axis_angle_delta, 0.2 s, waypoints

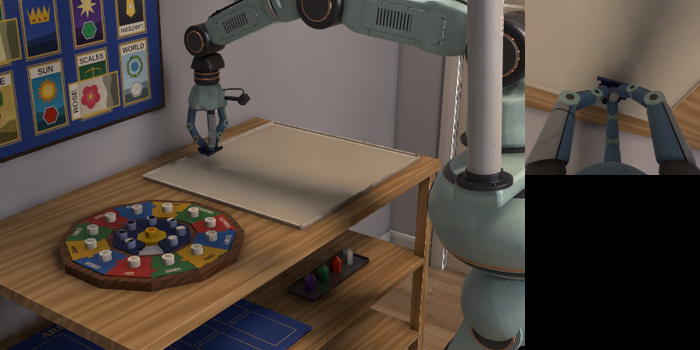R 690 26 60, 1 0 -100, 13 99 0, 14, tips 0 -15 146, 14 8 146, -13 7 146. Base. Camera -548 1356 707, 58 -72 -37, -78 -62 -1

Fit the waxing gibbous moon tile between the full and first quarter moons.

position: -2.6 4.7 1.5; rotation: 0.00 0.06 -1.00 5.3; gripper: 0.0; thumb: 0.0 1.1 -0.5; index: -1.5 -0.8 -0.9; middle: 1.4 -0.8 -0.8
base: 0.0 0.0 0.0
